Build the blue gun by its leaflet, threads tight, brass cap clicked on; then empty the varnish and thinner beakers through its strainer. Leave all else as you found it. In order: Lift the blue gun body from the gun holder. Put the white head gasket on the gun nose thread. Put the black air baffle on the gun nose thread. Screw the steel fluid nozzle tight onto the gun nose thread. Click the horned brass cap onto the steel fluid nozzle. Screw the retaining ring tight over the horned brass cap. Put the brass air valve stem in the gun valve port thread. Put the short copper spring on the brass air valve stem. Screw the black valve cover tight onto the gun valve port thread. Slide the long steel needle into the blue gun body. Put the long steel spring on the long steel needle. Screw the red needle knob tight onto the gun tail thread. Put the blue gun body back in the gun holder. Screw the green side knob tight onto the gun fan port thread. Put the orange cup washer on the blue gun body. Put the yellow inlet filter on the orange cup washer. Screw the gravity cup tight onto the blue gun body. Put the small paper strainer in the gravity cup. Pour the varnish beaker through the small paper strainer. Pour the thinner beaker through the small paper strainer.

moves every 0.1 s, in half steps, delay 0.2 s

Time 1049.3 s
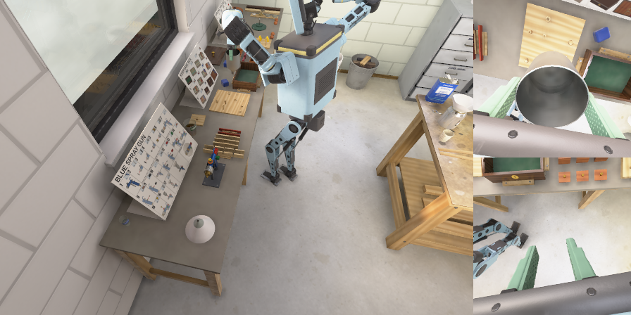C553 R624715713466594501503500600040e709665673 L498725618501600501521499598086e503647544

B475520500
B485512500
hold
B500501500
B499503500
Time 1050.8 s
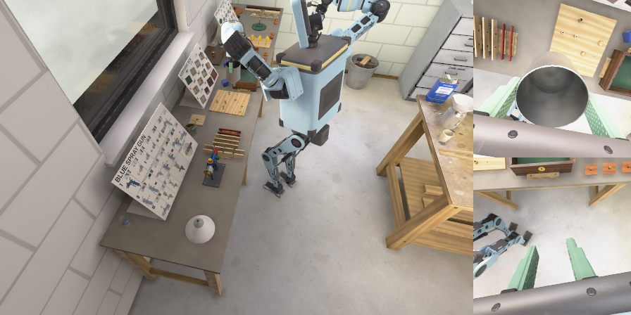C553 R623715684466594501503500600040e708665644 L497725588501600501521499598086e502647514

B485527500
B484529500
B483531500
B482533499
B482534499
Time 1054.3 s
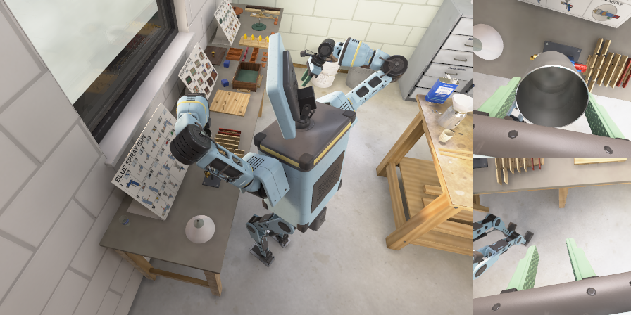C553 R591715542466594502505500600040e675665500 L463725449501600501523499597086e467647374

B493512500
B494510500
B496508499
B497506499
hold
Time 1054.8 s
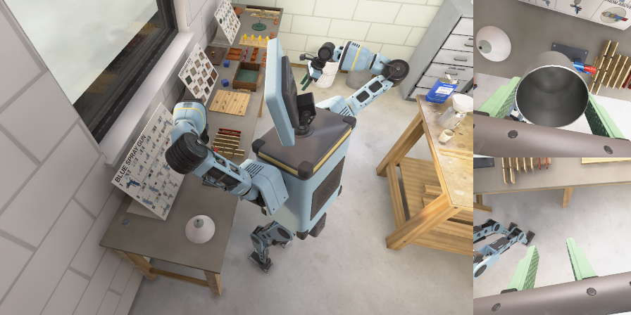C553 R589715535466594502505500600040e673665493 L461725442501600501523499597086e465647367

hold
hold
hold
hold
hold
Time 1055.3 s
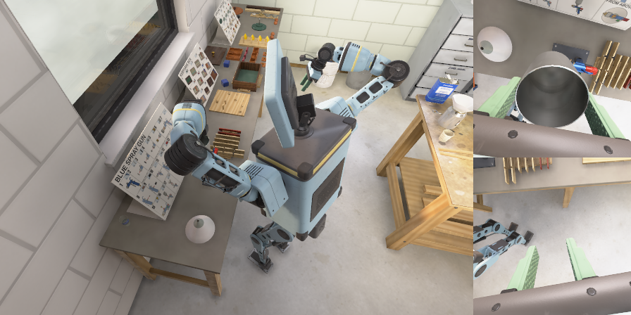C553 R589715535466594501505500600040e673665493 L461725442501600501523499597086e465647367

L505518488500498500500e488512490
L510536479e475526482
L505540484499498498500e468534487
L501530493499498498500e473530496
L499518498e485518501
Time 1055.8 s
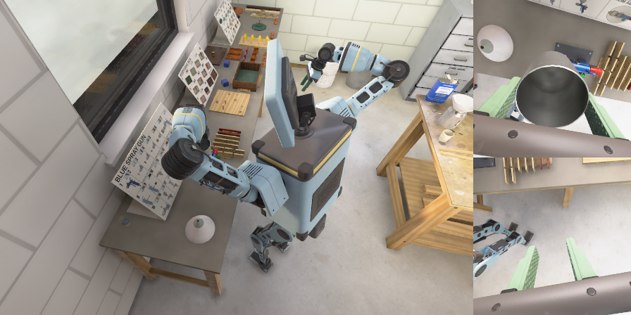C553 R589715534466594502505500600040e673665493 L462732438502600500522499598086e460651364

Le495506498
L503500501
hold
hold
hold
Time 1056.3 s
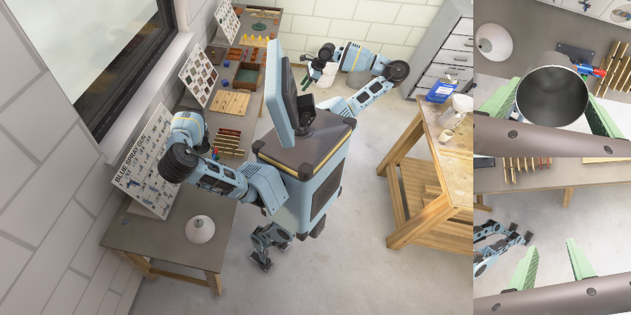C553 R589715534466594502505500600040e673665493 L462733438502600500521499598086e458654364

hold
hold
L506506511508500498500e488516495
L512514523515500499500e477530491
L515520528517500498500e474534493
L513516529519500497500e476536497
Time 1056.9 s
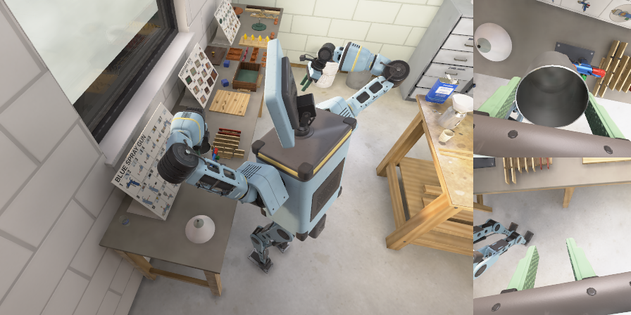C553 R589715534466594501505500600040e673665493 L463734440502600504521496598086e456657364

L511514526517500498500e484524495
L511516521514500497500e489516497
L509508513
L502508504
L500506500
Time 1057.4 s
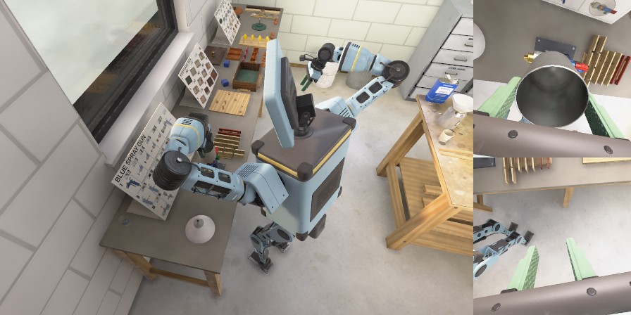C553 R589715534466594502505500600040e673665492 L467738447504598519521481596086e452663363

L500504500
L501502502
L501502506
L500502509
L500504509
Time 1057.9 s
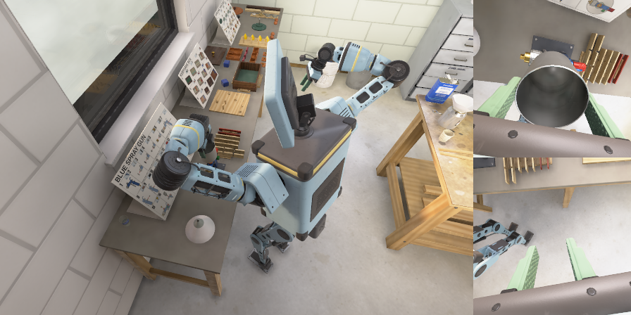C553 R589715534466594502505500600040e673665493 L467739447504598519521481596086e452663364

hold
L502502499
L501502493
L497502490
L498502492
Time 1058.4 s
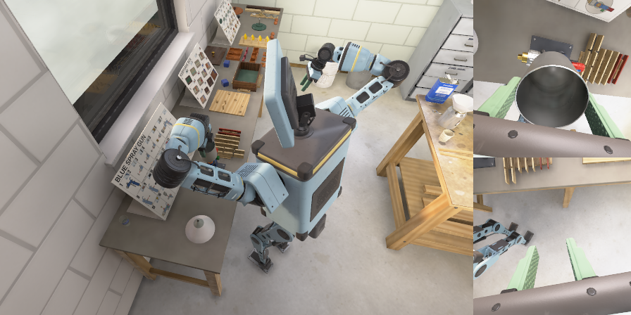C553 R589715534466594502505500600040e673665493 L467740448504598519521481596086e452663365

L499504494
hold
L498504496
hold
L500502500
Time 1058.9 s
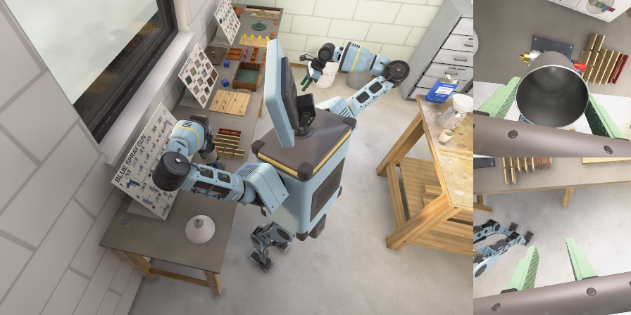C553 R589715534466594502505500600040e673665493 L467741447505598520521480596086e451664363

L501502502
L501500506
L501500511
L503500514498500501500
L509498518490500503500e498500535
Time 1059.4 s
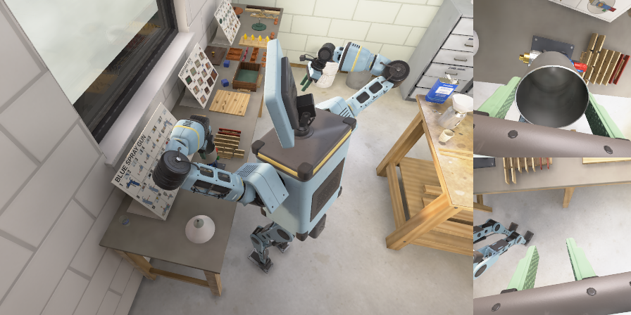C553 R589715534466594502505500600040e673665493 L467741448504598519521481596086e451663365

L513498520484500504500e496504549
L508500520486500503500e497506547
L505500518489500501500e497508538
L500500513493500499500e495510525
L498498510497500499500e495508512
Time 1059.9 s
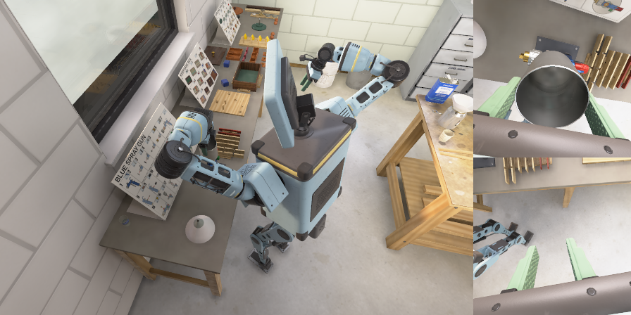C553 R589716535466594501505500600040e673665493 L468741452501600506521493598086e451664377

L495500507500500500500e491514505
L494500505e488516499
L495502503500500500500e490516498
Re500502500 L500502500e492514497
L503502496e496508497
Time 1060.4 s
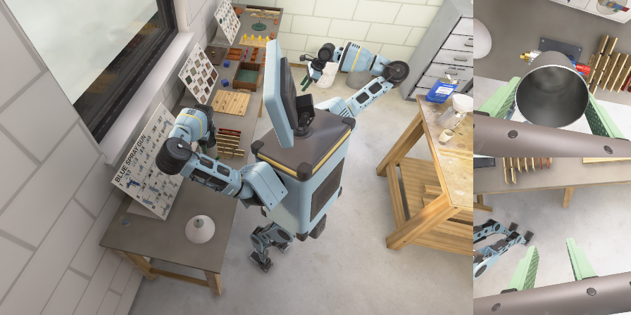C553 R589715534466594502505500600040e673666492 L468742454501600502521498598086e449667380

L504504495e496506493
Le497504495
hold
hold
hold
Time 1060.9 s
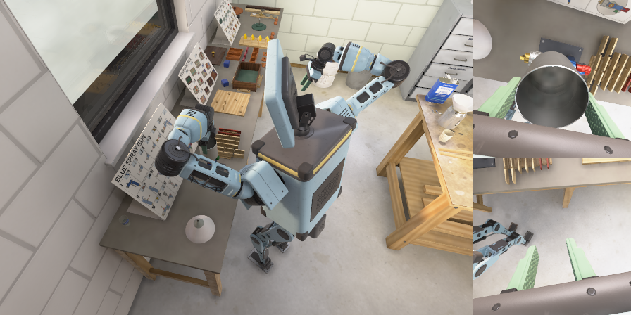C553 R589716534466594501505500600040e673666493 L468742453500600502521498598086e449668379

L501504497502542499500
L501504497501586502500
L499504498501604502500
L499504498501606502500e487526498
L499504498499606503500
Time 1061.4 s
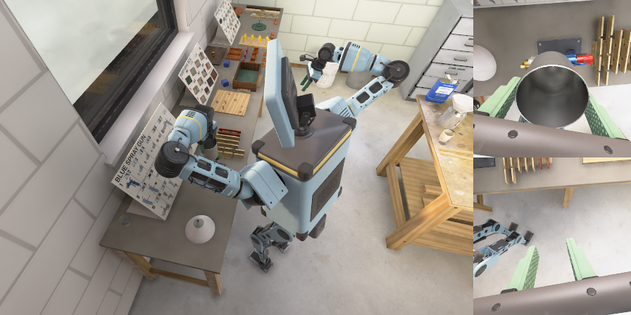C553 R589715534466594501505500600040e673666493 L468742453501600503566498575086e448670379

L499504498499606503500
L499504498499604503500e490524503
L497504499500604504500
L496504497502606504500
L496504497502606504500e493518499
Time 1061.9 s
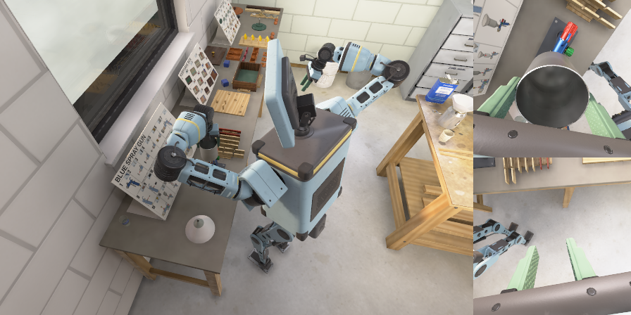C553 R589715534466594502505500600040e673665493 L468742453502600502599499487086e445676379

L497504499501606506500
L497504499501604506500e495516503
L496504500503604505500
L496504502505606504500
L496502502505606504500e501498497
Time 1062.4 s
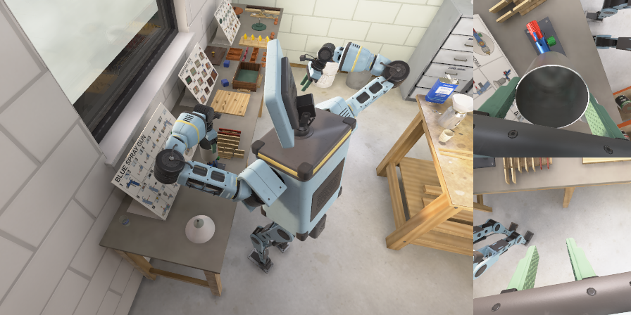C553 R589715534466594502505500600040e673666493 L468742453502600501535501406086e443680379

L496502502505606504500
L496502502504606503500
L498502501505604502500
L499502503505604502500e500500496
L501502502504606500500
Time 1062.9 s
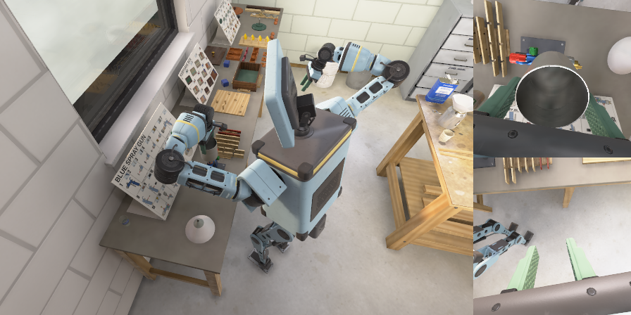C553 R589715534466594502505500600040e673666493 L468742453500600501449501414086e443681379

L501502502504606500500
L501502502503604501500
L501502502503604501500e494518497
L500502500503598501500
L500502500502560499500
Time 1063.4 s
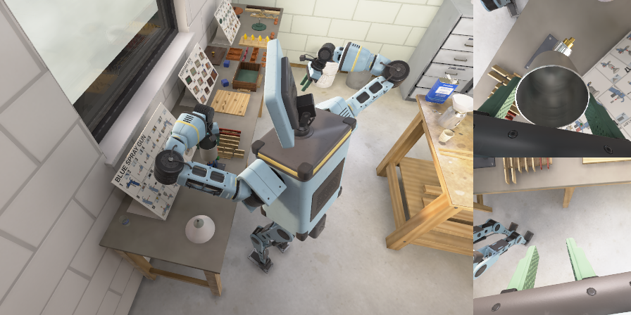C553 R589715534466594502505500600040e673666493 L468742453500600502400500495086e443682379

L500502500502520499500
hold
hold
L500502500500500500518
hold
hold
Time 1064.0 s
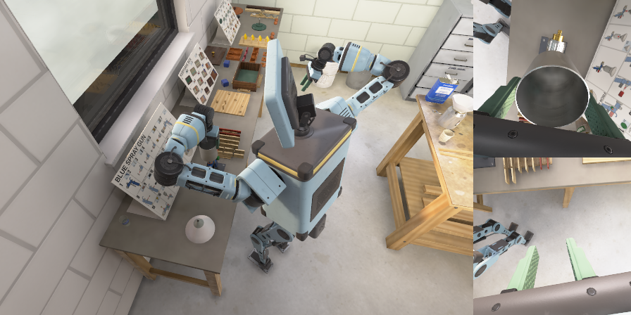C553 R589715534466594502505500600040e673665493 L468742453500600502402500522086e442683379

hold
L500500500502476499500
L500500500501434497500e502496499
L500500500499406498500
L501500502499396498500e503488501
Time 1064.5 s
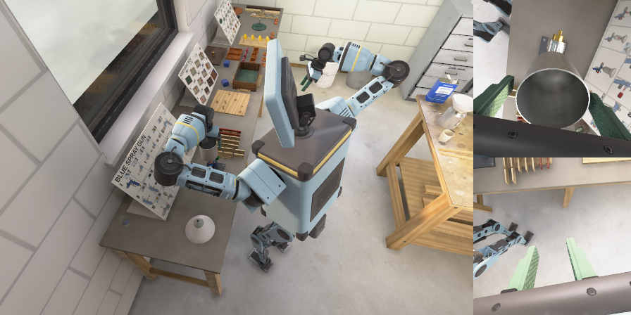C553 R589715534466594502505500600040e673665493 L468742453500600503400501499104e443683379

L501500502501394497500
L500500500501394497500
L500496500499396498500e506484499
L501500497498396496500
L500502500501394497500
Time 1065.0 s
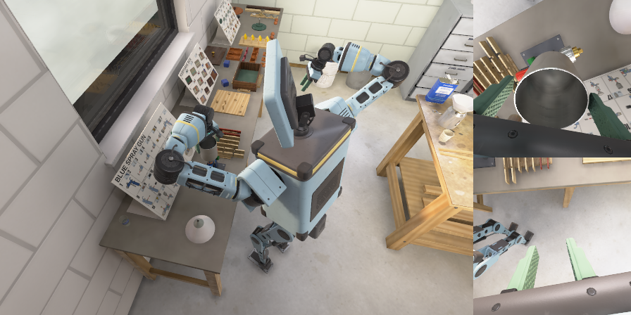C553 R589715534466594502505500600040e673666493 L468742453500600502445502416104e444679379

L498502501499396498500e505486502
L500500500499396498500
L500500500501394497500
L500498500501396497500e510480502
L500498500499396498500
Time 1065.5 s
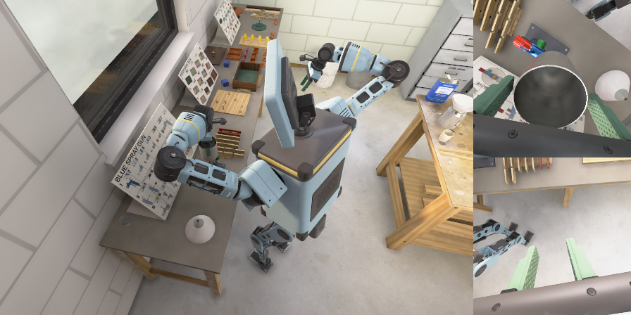C553 R589715534466594502505500600040e673666493 L468742453500600502541502409104e446674379

L500500500498394496500e508484503
L500500500501394497500
L500500500501396497500
L500500500501396497500
L500500500499394498500e505490502
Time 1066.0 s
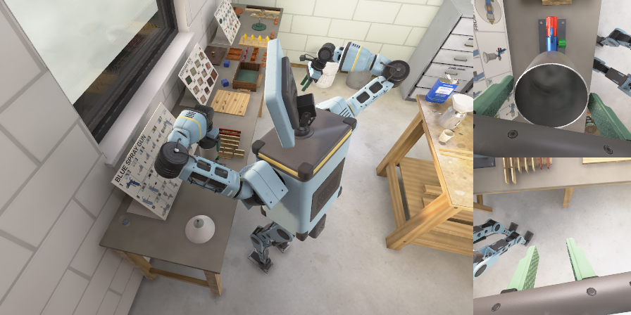C553 R589715534466594502505500600040e673665493 L468742453500600502597500474104e449668379

L500500500498394496500e499502503
L498500501500396496500e500500500
L500498500501396497500e496506497
L502500499501396497500
L500502500499394498500e498504501
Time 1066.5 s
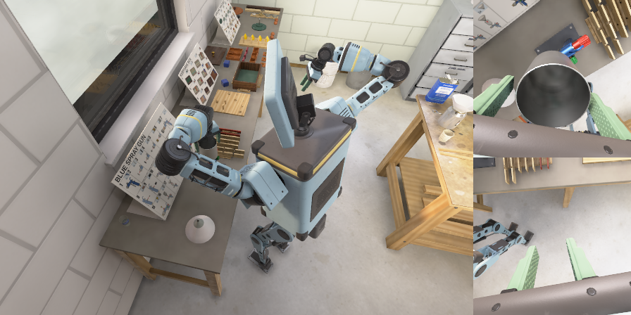C553 R589715534466594502505500600040e673666493 L468742453501600502568498574104e449667379

L499498503499394498500e499502503
L500502500501394497500
L500502500501396497500e500500496
L500496500501396497500e499502498
L499500498498396496500
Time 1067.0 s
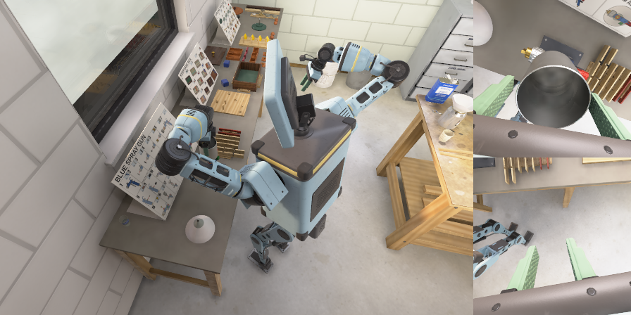C553 R589716534466594501505500600040e673666493 L468742453500600502484498599104e450666379

L500502500499394498500
L501500502501418497500e511482503
L500498500502462499500
L499500498500490500500
hold
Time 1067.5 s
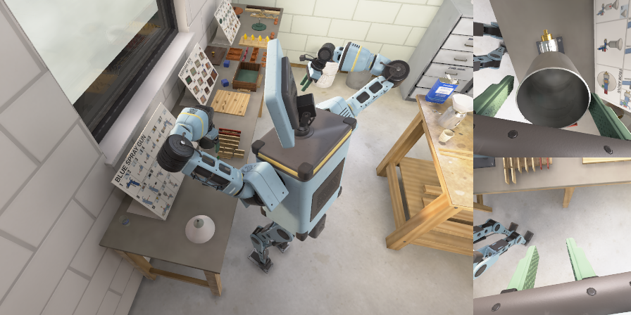C553 R589715535466594502505500600040e673665493 L468742453501600502415500553104e452662380

hold
L501500502500502500460
L501500502500502500460
L500500500500500500460
L500500500500500500490
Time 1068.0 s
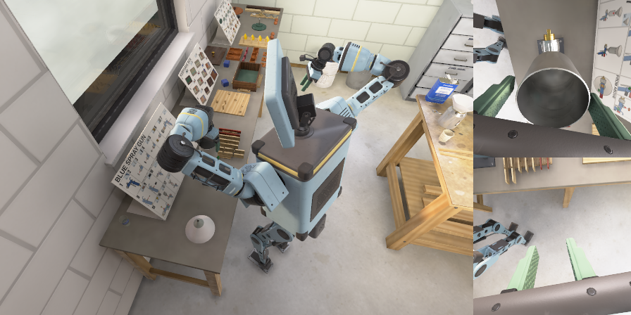C553 R589715534466594502505500600040e673665493 L468742453501600502415499552086e452662380

L500500500500524500490e487516498
Re499500498 L500500500501566502490e476540492
L499500498501594502500
L499500498501604502500e483530493
L500500500499606503500
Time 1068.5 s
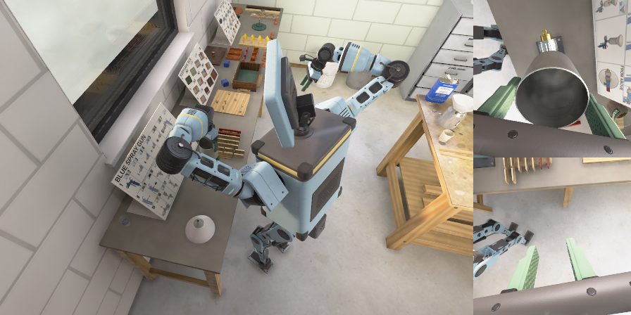C553 R589715534466594502505500600040e673665492 L468742453501600502443499582086e449668379

L500502500500606504500
L500502500502604504500e489522497
L500502500501606502500
L498502501501606502500
L498502501501604502500
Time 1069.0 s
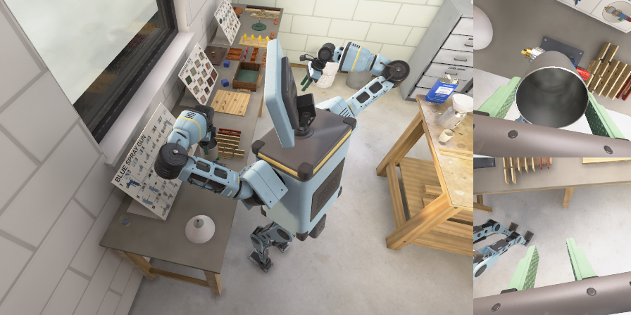C553 R589715534466594502505500600040e673665493 L468742453500600502529498596086e446674379

L500502500501604502500
L500502500501606502500
L499502498501606502500e492518497
L499502498501604502500
L499502498501604502500e493520499
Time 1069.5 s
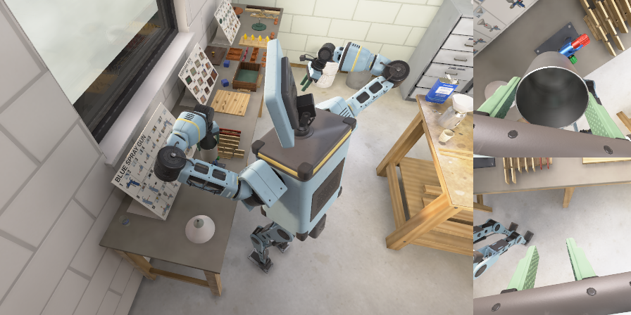C553 R589715534466594502505500600040e673665492 L468742453501600502596499528086e444677379

L498502501502606504500
L498502501502606504500e494518501
L498502501502606504500
L498502501502606504500
L498502501502604504500e504490498
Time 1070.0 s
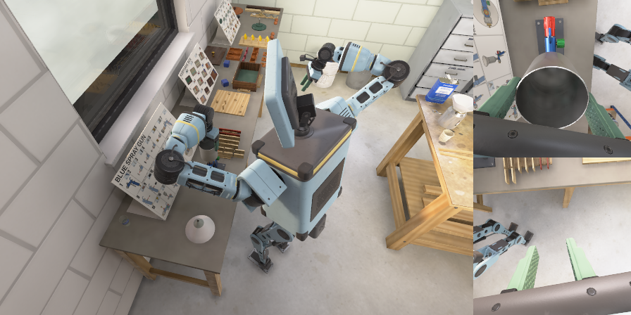C553 R589716534466594501505500600040e673666493 L468742453501600501576500435086e443682379

L496502502504604503500
L496502502504606503500
L498502501504606503500
L498502501504604503500e502492495
L499502503505604502500
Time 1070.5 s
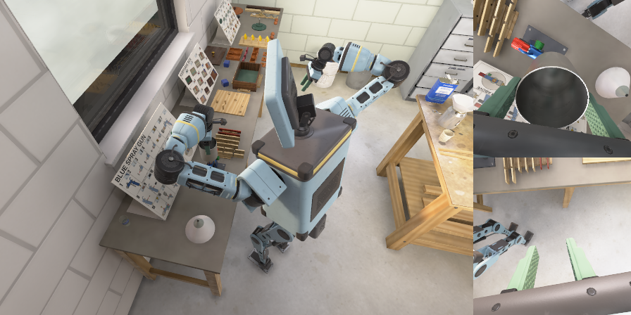C553 R589715534466594502505500600040e673665493 L468742453501600500486501401086e443681380

L501502502504606503500
L501502502503606501500
L501502502503606501500e502494495
L501502502503604501500
L501502502503604501500
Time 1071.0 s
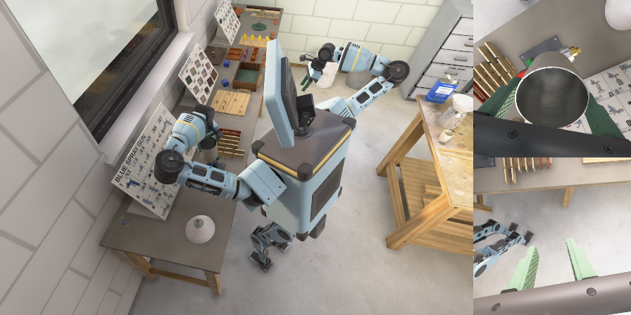C553 R589715534466594502505500600040e673665492 L468742453500600501410500457086e443680379

L500502500502582499500
L500502500502540499500
hold
hold
L501502502502500499518
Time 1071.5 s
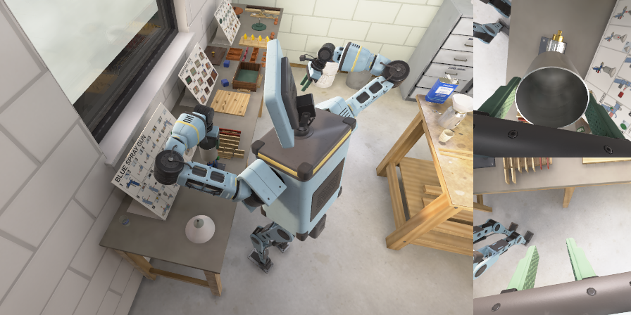C553 R589715534466594502505500600040e673665493 L468742453500600502403500522086e443681379

hold
L500502500
hold
L500500500500492500500
L500500500499456498500e501500502
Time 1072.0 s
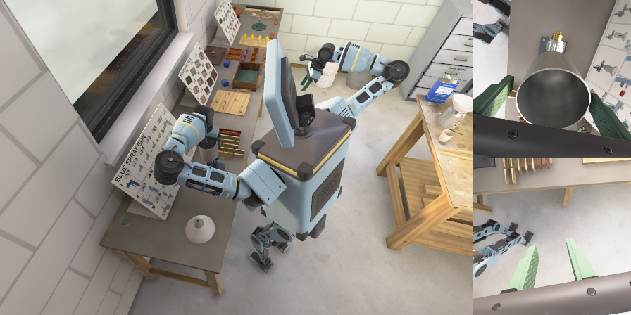C553 R589715534466594502505500600040e673665492 L468743453500600503403500523104e443681379

L500500500499416498500
L500500500499398498500
L500500500501394497500e504488500
L500498500501396497500
L500500500501396497500
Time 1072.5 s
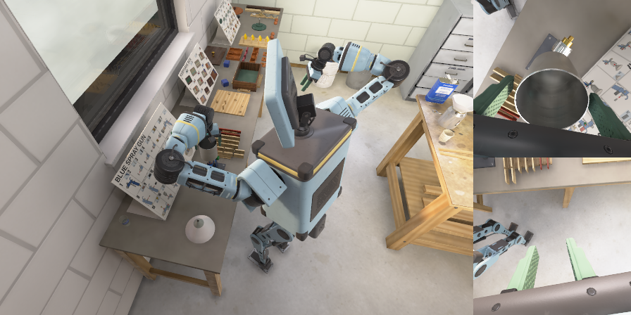C553 R589715534466594502505500600040e673665493 L468743453500600502412501452104e444679379

L500498500499394498500e507482501
L502500499499394498500
L500500500499396498500
L500500500501396497500e507484501
L500500500501394497500
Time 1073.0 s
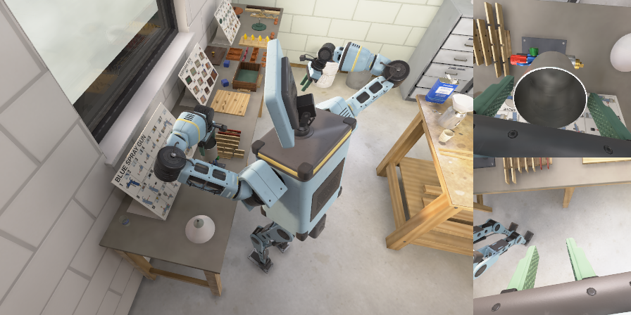C553 R589715534466594502505500600040e673665493 L468743453500600502482502402104e446673379

L500500500500394496500
L501496502501396497500e510482502
L500500500499396498500
L500502500499394498500
L500502500500394496500e506490503
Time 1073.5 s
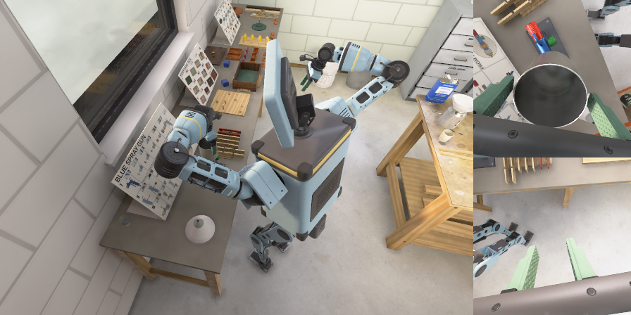C553 R589715534466594502505500600040e673665492 L468742453500600502579501438104e449668379

L500498500501396497500e498502496
L499500498501396497500e501500502
L500498500501396497500e498502496
L500502500500394496500
L500500500500394496500e502500504
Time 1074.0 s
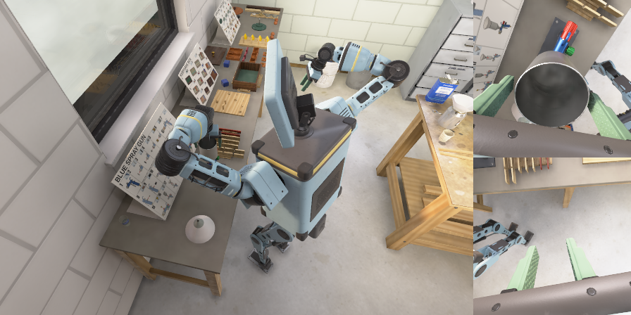C553 R589715534466594502505500600040e673666493 L468742453500600503597499523104e449667379

L500500500499394498500e497504499
L500500500499396498500
L500500500501394497500e499502498
L500500500501396497500
L500502500500396496500e498504501
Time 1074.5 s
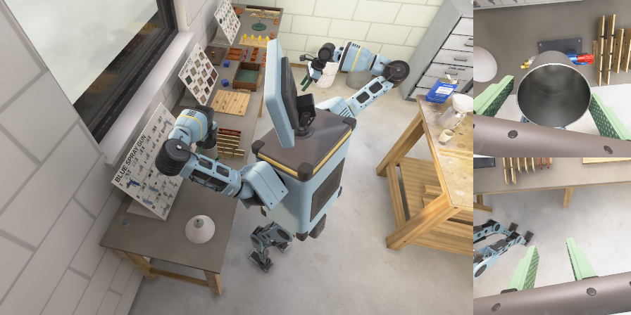C553 R589715534466594502505500600040e673665493 L468742453500600502534498594104e450667379

L500498500501394497500e501500502
L500500500499394498500
L500498500501396497500e513478502
L500500500501402497500
L500500500499438498500
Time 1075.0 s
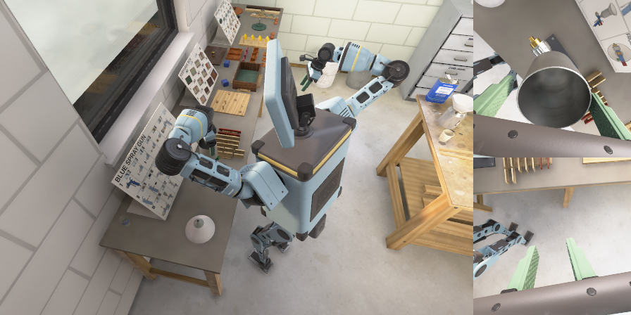C553 R589715534466594502505500600040e673665492 L468742453500600502440498580104e451664380

hold
L500502500500498500500
hold
L500500500500500500460
L500500500500500500460
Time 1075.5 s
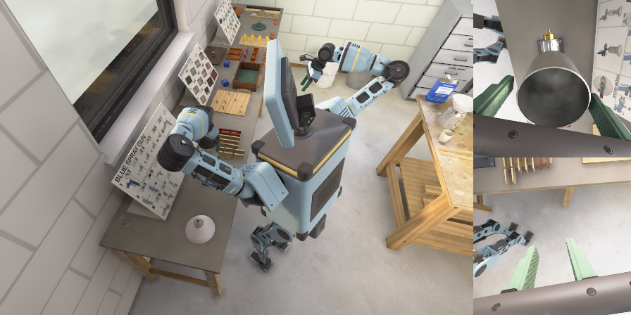C553 R589715534466594502505500600040e673665492 L468742453500600502415499552104e453662380

L500500500500502500460
L500500500500502500490
L500500500500508500490
L500500500500544500490e478532496
Re500504500 L499500498501584502500e471546492
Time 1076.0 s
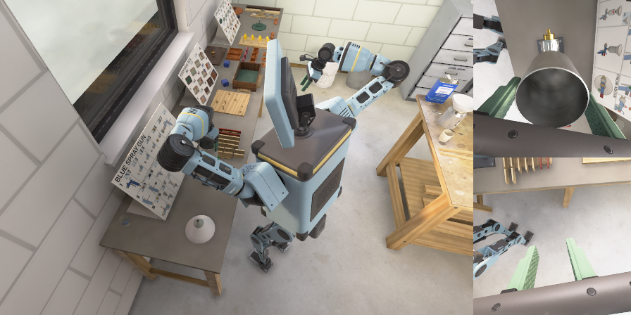C553 R589715534466594502505500600040e673665492 L468742453500600502415499553086e452662380

L499500498501602502500
L500502500499604503500e487526500
L500502500499604503500
L500502500501606502500
L500502500501606502500e490520498
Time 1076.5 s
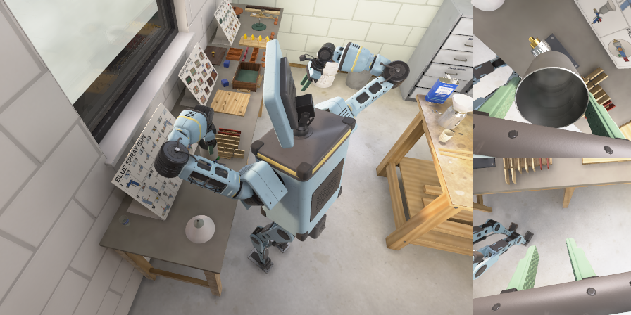C553 R589715534466594502505500600040e673666493 L468742453501600502490498599086e447671379

L500502500501606502500
L497502499502604504500
L498502501502604504500
L500502500501606502500
L499502498499606503500
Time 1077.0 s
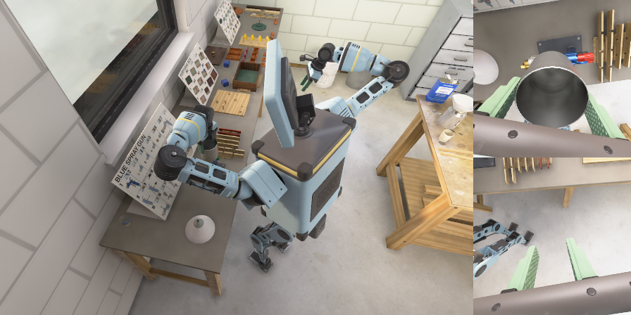C553 R589715534466594501505500600040e673666493 L468742453501600502571498570086e445675379

L499502498499606503500e493518499
L499502498499604503500
L497502499502604504500e493520499
L497502499502604504500
L497502499502606504500
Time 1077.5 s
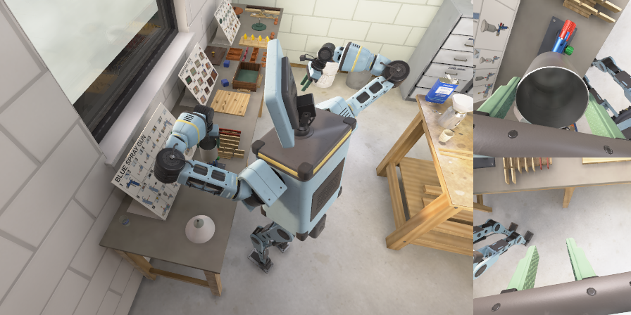C553 R589715534466594502505500600040e673666493 L468742453501600502598499479086e444680379

L498502501502604504500
L498502501502606504500
L496502502503606505500e504490498
L496502502505606504500
L496502502504606503500
